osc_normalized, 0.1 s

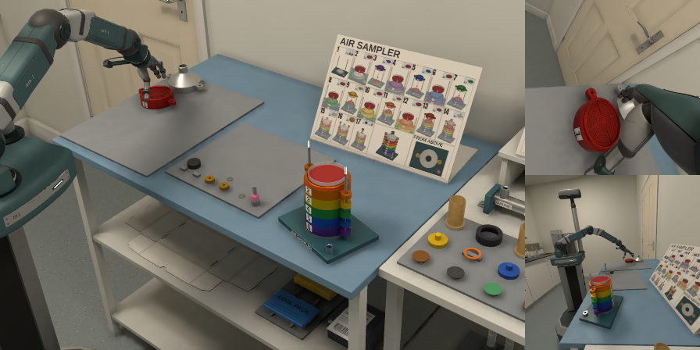R -39 739 59, 14 5 -99, -32 95 0, 96, tips 14 -28 114, 21 122 114, 4 122 115. Base. Camera 1264 -856 1085, -42 71 -56, 88 47 -6

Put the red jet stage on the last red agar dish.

[0.003, 0.001, -0.039, 0.000, 0.000, 0.000, -1.00, 0.000, 0.000, 0.000, 0.000, 0.000, 0.000, 0.000, 0.000, 0.000, 0.000, 0.000, 0.000]
